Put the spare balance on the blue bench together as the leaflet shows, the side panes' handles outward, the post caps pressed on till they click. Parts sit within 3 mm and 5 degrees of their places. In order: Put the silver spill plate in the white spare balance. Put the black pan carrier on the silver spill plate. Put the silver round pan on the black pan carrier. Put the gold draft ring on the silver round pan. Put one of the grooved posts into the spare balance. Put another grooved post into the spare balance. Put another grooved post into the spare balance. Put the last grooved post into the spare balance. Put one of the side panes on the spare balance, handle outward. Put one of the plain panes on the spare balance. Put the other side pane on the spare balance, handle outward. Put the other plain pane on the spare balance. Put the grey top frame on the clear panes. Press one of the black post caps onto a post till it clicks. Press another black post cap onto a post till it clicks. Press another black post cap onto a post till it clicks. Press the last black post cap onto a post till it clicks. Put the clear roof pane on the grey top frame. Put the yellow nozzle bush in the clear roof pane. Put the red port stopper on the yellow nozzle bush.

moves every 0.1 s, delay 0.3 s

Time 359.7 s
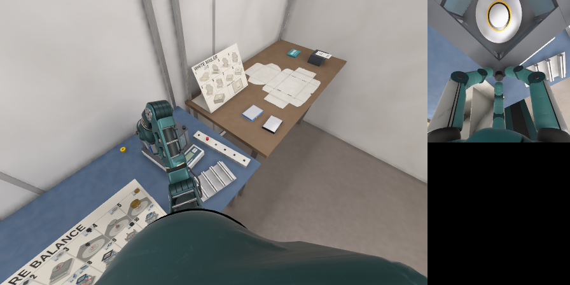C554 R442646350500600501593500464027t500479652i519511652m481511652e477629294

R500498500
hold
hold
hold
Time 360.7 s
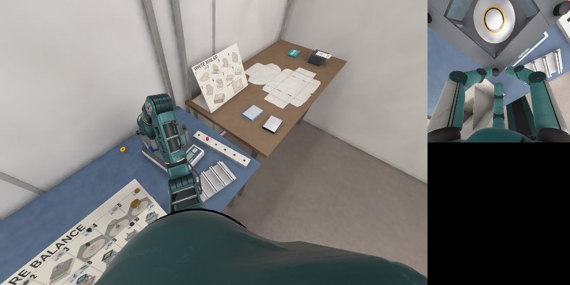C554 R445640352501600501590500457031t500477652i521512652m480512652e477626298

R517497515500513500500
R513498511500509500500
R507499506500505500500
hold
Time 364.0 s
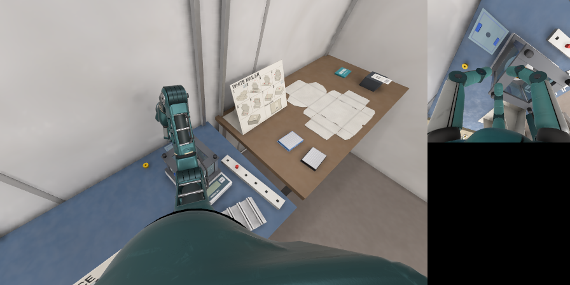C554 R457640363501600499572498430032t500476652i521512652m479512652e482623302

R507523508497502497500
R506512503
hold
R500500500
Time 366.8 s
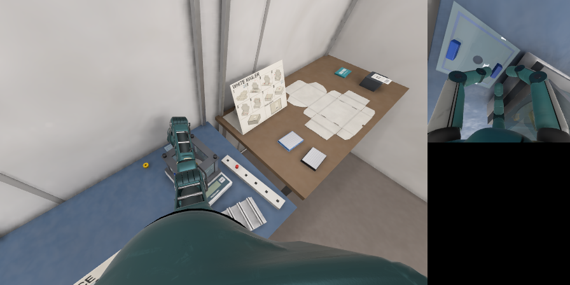C554 R458686371509599490567486427032t500476652i521512652m479512652e481625300

Rt500499501
hold
Rt500502500i498499500m502499500
Rt500505500i496498500m504498500
Ri496498500m504498500
Rt500505500i496498500m504497500
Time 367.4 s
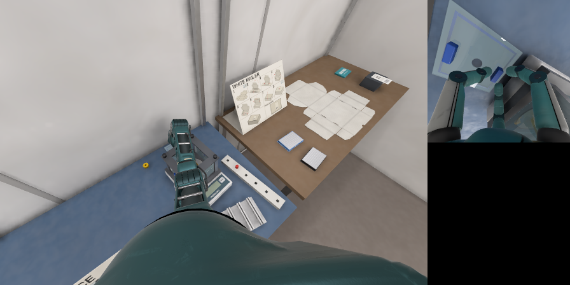C554 R458689371509599490567486427032t500476652i521512652m479512652e481625300

Rt500505500i496498500m504497500
Rt500505500i496497500m504497500
Rt500499500i500500499m505497500
Rt500502499i498499499m501499499
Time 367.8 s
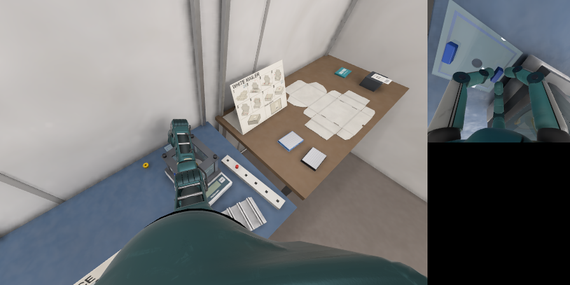C554 R458689371509599490567486427023t500481652i518510653m483510653e481625300

Rt500508496i490494495m508495495
R500501500t500515493i483490491m514492491
Rt500518491i479488488m519489488
Rm517490489
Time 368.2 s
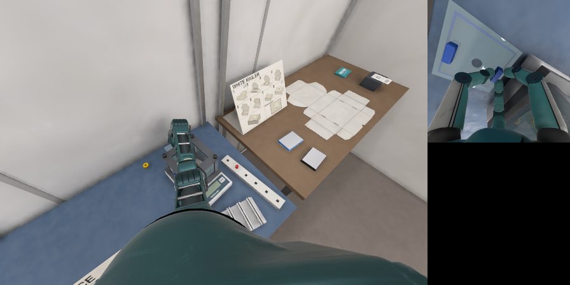C554 R458689371509599490567486427019t500483653i517510653m486508653e481625300

Ri484490490m515491491
Rt500513494i491494494m508494495
Rt500514494i490493494m509494495
R500499500t500516492i487491492m512492492
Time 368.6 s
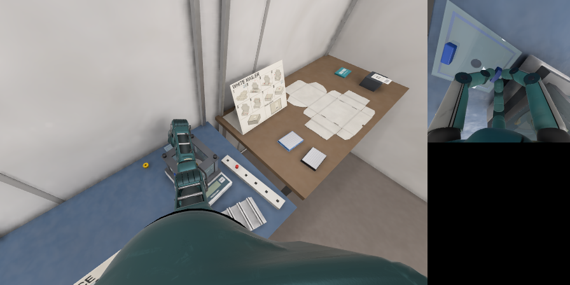C554 R458689371509599490567487427012t500483652i512507651m490506651e481625300

R500495500t500513494i491493495m508494495
R500489500i491492495m508493495
R500480500t500514494i492492495m507493495
R500472500t500515493i492492495m507493495
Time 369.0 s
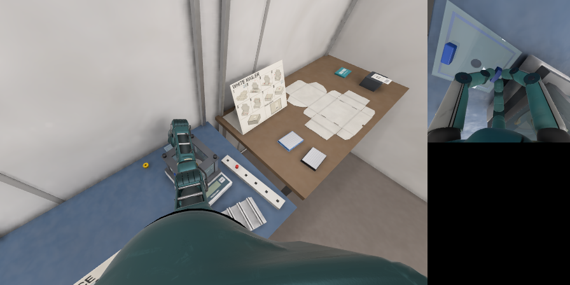C554 R458688371509599490567486427012t500483652i512507651m489506651e482625300

R500467500i494493496m506493496
R500466500t500516492i495493496m506493496
R500468500t500518491i494492495m507491495
R500473500t500519490i492490494m509490494
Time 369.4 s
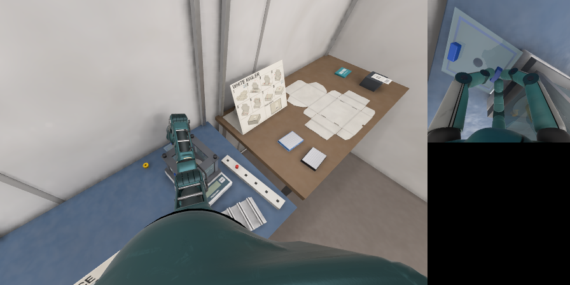C554 R458679371509599490567486427011t500483653i511506651m490506650e482625300

R500484500t500521489i490489493m511489492
R500494500t500520489i491489493m510488492
R500499500i491489493m510488492
Ri492489493m509488492
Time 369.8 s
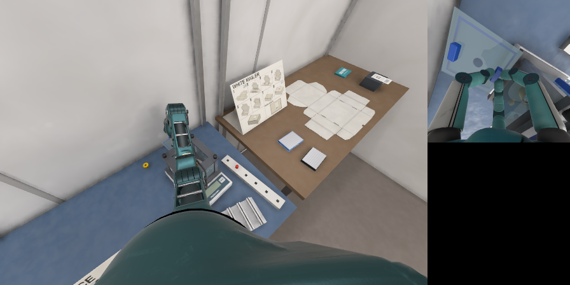C554 R458667371509599490567486427011t500483653i511506650m490506650e481624301

Ri492489494m509488493
Ri492489494m509488493
R501498501i493489494m508488493
R509486507500502500500i493489494m508487493
R518473514501504500500i493488494m508487493
R525463520502504500500i494488494m507487493
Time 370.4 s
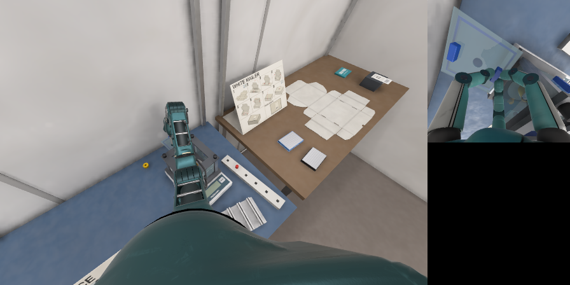C554 R458666371509599490567486427010t500483653i510506650m490506650e481623302

R529459521502504500500i494488495m507487494
R531457520501503500500t500521489i495488495m507487494
R532458517500500500500i495488495m507487494
R534459511500492500500i495488495m506487494
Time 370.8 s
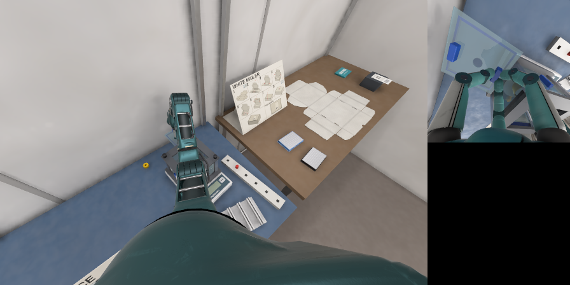C554 R465657376509599491564487424010t500483653i510506650m490506650e484619307

R533461504499484501500t500521488i495488495m506486493
R526468499499477502500i496488495m506486494
R517477497498472503500i496488495m506486494
R509486499498469503500i496488495m506486494
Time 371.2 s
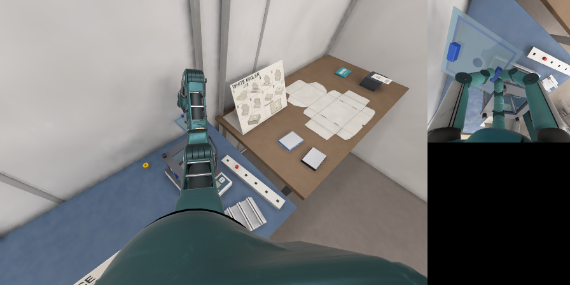C554 R478639383509599492566488426010t500483653i510506650m490506650e490608316

R505492503498469503500i496488495m506486494
R503499507498469502500i496488496m506486494
R506504510499470502500i496488496m506486494
R522512509500476502500i496488496m506486494
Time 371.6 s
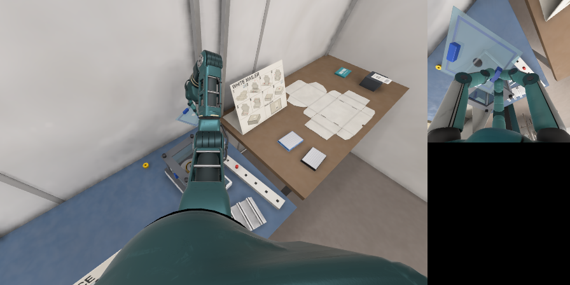C554 R486628383509599493589489457010t500483653i510506650m490506650e497600321

R539519506501482502500i496488495m506487494
R549522502501487502500i496488495m506487494
R550523499501489501500i496488495m506487494
R542530493501488501500i496488496m506487494
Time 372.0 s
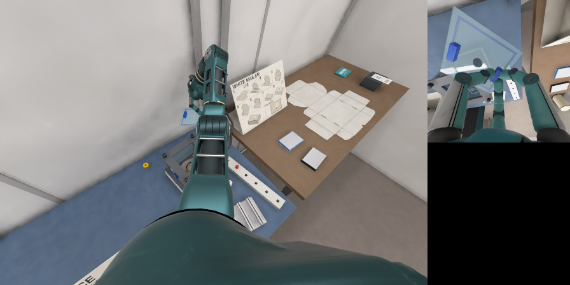C554 R489629386509599495599491494010t500483653i510506650m490506650e501589325

R531537488502485501500i497488496m506487494
R512541490504480500500i497488496m506487494
R495538496506475498500i496488495m506487494
R487528502508471497500i496488495m506487494
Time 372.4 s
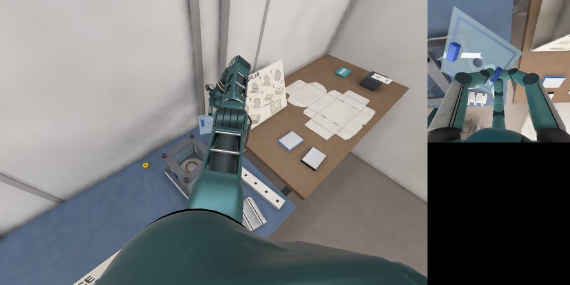C554 R510641386507600497599494516010t500483653i510506650m490506650e511584325

R487518506509470496500i496488496m506487494
R490510509509470496500i497488496m506487494
R493507510508471496500i497488496m506487494
R496504510508471495500i496488495m506487494
